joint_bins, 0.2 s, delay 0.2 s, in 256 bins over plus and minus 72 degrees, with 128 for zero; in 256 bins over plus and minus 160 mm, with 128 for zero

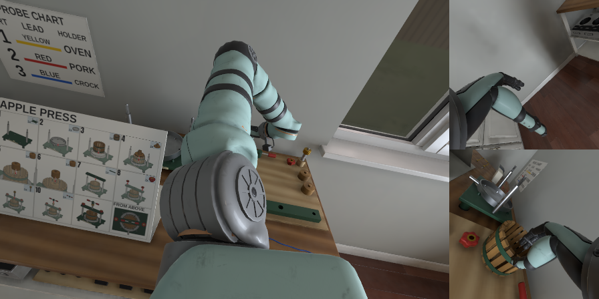R joints 144 104 90 92 -41 -107 -110, 12 -688 909, 23 -15 -96, 82 -50 27, 28, tips 13 19 105, 18 60 105, 3 60 105. L joints -15 92 49 125 115 -93 62, 396 397 1072, 0 0 -100, -100 0 0, 81, tips 13 10 103, 18 -89 104, 3 -89 105. Torso joints 209. Base. Head -85 38. Camera 86 -86 1343, -3 -79 -62, -98 -9 17

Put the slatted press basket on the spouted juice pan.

130 133 131 125 126 133 123 89 128 128 128 128 128 128 128 128 128 128 128 128 128 128 128 128 255 128 128 128 128 128 128 128 128 128 128 128 128 128 128 128
